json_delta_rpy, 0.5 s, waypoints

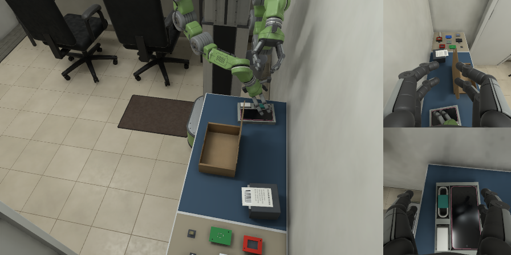R 377 276 74, -9 53 -84, 99 17 0, 126, tips 18 -74 147, 18 74 146, -18 74 147, -18 -74 146. L 537 245 411, 81 0 -58, 0 -100 0, 32, tips 19 24 147, 18 -24 147, -18 -24 147, -18 24 147. Base. Camera 1382 196 1091, -59 -18 -79, -24 97 -5

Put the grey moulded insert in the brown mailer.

{"right": {"position": {"x": 34.6, "y": -27.5, "z": -5.1}, "rotation": {"roll": -32.2, "pitch": -4.9, "yaw": 1.1}, "thumb": {"thumb_x": 0.0, "thumb_y": -0.1, "thumb_z": 0.0}, "index": {"index_x": 0.0, "index_y": 0.0, "index_z": 0.1}, "middle": {"middle_x": 0.0, "middle_y": 0.2, "middle_z": -0.2}, "ring": {"ring_x": 0.0, "ring_y": 0.1, "ring_z": 0.1}}, "left": {"position": {"x": -0.4, "y": 0.2, "z": 0.1}, "rotation": {"roll": 0.0, "pitch": -0.3, "yaw": 0.2}, "thumb": {"thumb_x": 0.0, "thumb_y": 0.2, "thumb_z": 0.1}, "index": {"index_x": 0.0, "index_y": -0.3, "index_z": 0.1}, "middle": {"middle_x": 0.0, "middle_y": -0.3, "middle_z": 0.1}, "ring": {"ring_x": 0.0, "ring_y": 0.3, "ring_z": 0.1}}, "base": {"forward": 0.0, "left": 0.1, "turn_left": 0.0}}
